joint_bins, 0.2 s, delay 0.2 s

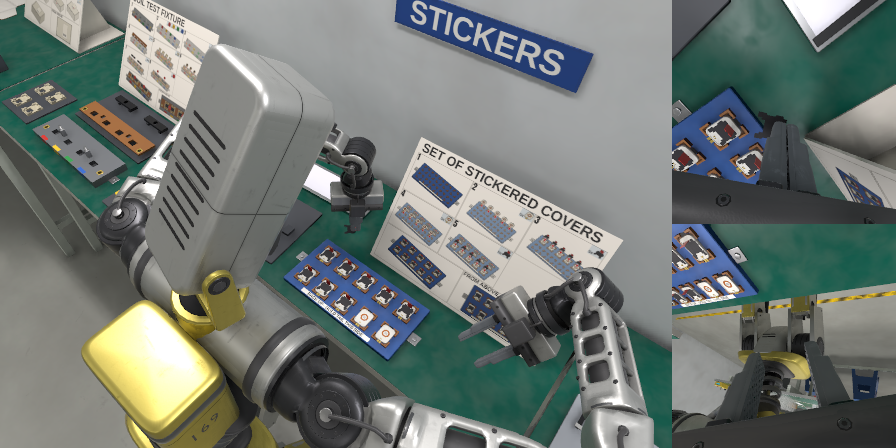R joints 118 72 -123 101 -43 97 -144, 315 -294 159, -48 48 -74, -27 -88 -39, 39. L joints 101 24 -108 94 -81 75 -70, 453 75 75, 1 0 -100, 68 -74 1, 0. Torso joints 372. Base. Camera -105 -349 899, 49 42 -76, 65 -76 0

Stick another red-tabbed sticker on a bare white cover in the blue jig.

128 128 128 128 128 128 128 90 129 111 130 139 128 125 185 0 128 128 128 128
